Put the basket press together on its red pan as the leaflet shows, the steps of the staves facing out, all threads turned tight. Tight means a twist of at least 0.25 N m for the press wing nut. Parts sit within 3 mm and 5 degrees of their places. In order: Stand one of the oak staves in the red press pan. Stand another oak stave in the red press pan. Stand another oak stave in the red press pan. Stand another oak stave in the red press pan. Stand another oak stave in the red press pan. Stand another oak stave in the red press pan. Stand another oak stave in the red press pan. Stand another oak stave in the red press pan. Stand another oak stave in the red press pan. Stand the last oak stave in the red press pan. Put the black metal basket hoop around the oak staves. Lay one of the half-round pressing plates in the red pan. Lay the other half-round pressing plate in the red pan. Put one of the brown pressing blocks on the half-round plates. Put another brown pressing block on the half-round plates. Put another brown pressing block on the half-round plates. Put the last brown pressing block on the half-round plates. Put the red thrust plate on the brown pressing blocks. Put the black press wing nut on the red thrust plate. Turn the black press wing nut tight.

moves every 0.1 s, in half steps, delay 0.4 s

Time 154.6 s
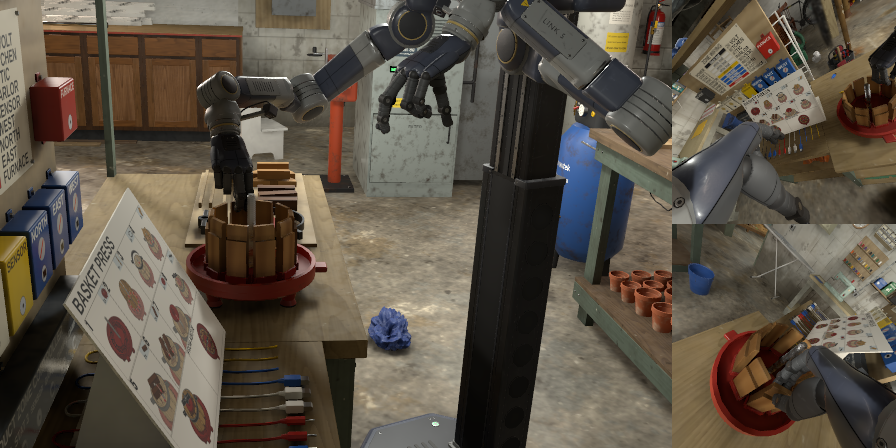C519 R457614601502600497534496406005t515535625i525554626m507556626r490543556l478542551e485576690 L534556538500600500590500543096t515512623i523394624m506394625r489460575l479462577e618548523

Rt500499500i500501500m500501500 L478536555503494502500i500514501m500512500
Rt500498500i500502500m500502500 L470548573505492503500t500487500i500511500m500512500l500500499
R501492503t500497500i500503500m500504500 L466554583507492504500t500487500i500511500m500512500e437508485
R501462503t500496500i500505500m500505500 L466556587507494504500t500486500i500511500m500512500e422506486
R501436510500502500500t500491500i500512500m500510500r500500503l500499501 L466556587507494504500t500487500i500511500m500512500e408510489
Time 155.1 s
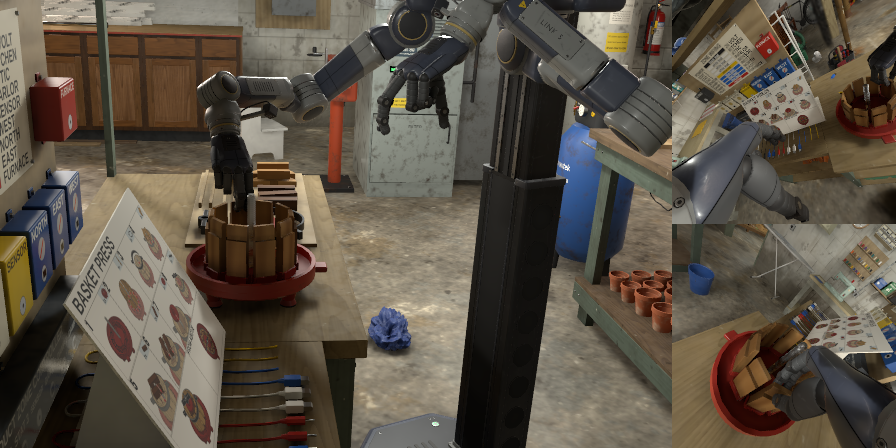C519 R457614601502600497534496406006t515534625i524555626m507556626r490543556l478542551e485576690 L532559543499600501590500544085t515504624i524406626m506402625r490460566l479461560e614549522

R497442540502514497500t500495500i500510500r500497506l501498505 L466556587507492504500t500489500i500512500m500512500
R492466570502526492500t500497499i499506499r500498504l500498504e511502556 L466556587507492504500t500490500i500512500m500512500
R490500590502532489500r500498506l501499506e530520567 L466556587507492504500t500491500i500506500m500510500
R490524597502534489500r500499505l500499504e545532565 L466556587507492504500t500498500i500504500m500505500
R490536597502536489500l501499504 L466556587507492504500t500497500m500503500
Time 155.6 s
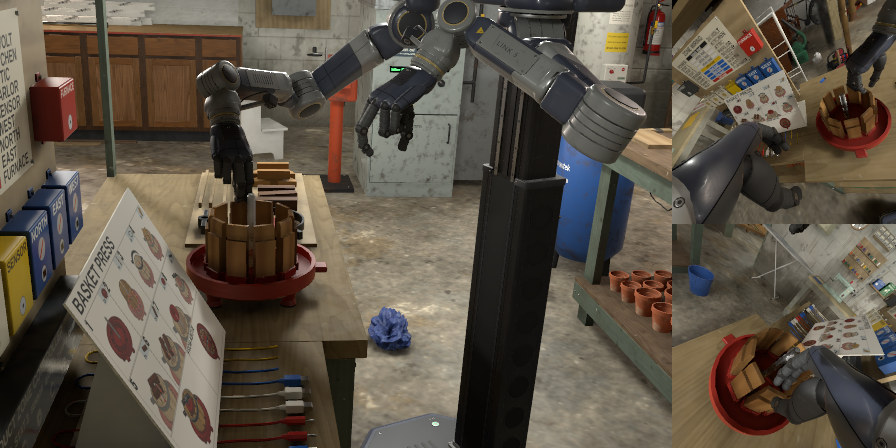C519 R456605602502600497532497405022t515527625i525564626m507565626r490543558l478541551e483574693 L522575565496600507587500550048t515485624i524423626m506420625r490460566l479461560e592552518

R491540595503536488500l500500502 L467556585506492506500t500500499
R491540595503534488500 L468558584506492506500t500493499i500504499m500504499r500500499l500500499e414540560
R491540595502534489500m500499499 L466558583507492504500t500498500i500500499m501501500r500500501l501500500e426536565
R490540597499534490500 L466556583507492504500t500495499i500502499m500503499r500499500l501500499e437538569
R489538596499536490500 L468556584506492506500t500501501i500498501m500499501r500500501l501500500e447538573
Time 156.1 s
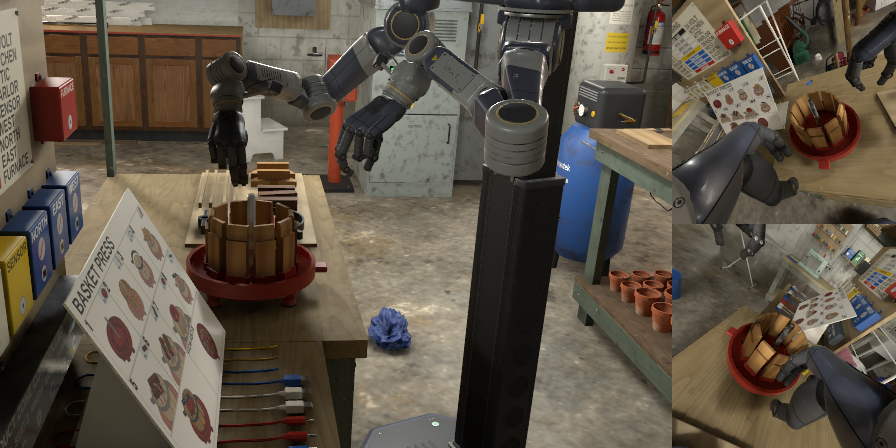C519 R453609627510599497500497400026t515526624i524567625m507568626r490540566l479539559e496582710 L511591588491599513583500556029t515476624i524433626m506432625r490460566l479461560e562562527

R489538596499536490500 L468558584506492506500e454536573
R491538595497534489500 L466558583507492504500e462532575
R491540595497534489500 L466556583507492504500m500499500e467530574
R491540595497536489500 L466556583506492506500e472528577
R491542595496536491500 L467558581508492507500e478524575
